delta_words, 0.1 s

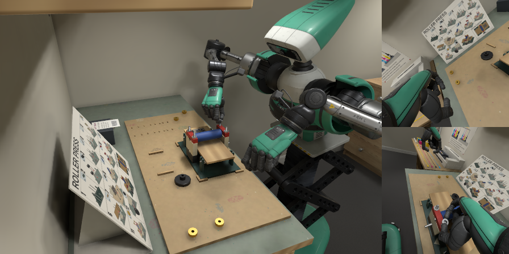R 120 471 916, 22 97 -10, -41 0 -91, 5, tips 17 32 107, 19 58 108, 7 45 63, -10 43 56, -22 42 51. L 188 430 560, -1 100 0, 93 1 36, 12, tips 17 -28 107, 17 -66 108, 7 -43 74, -10 -40 66, -21 -39 59. Base. Camera 1415, 0 47 88, 100 -1 0

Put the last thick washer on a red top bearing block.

R right 1 down 1 close 5t500505497i501494497m500500500r500500500l500500500 L near 1 open 1t500500500i500500500m500500500r500500499l501500500 B500500500
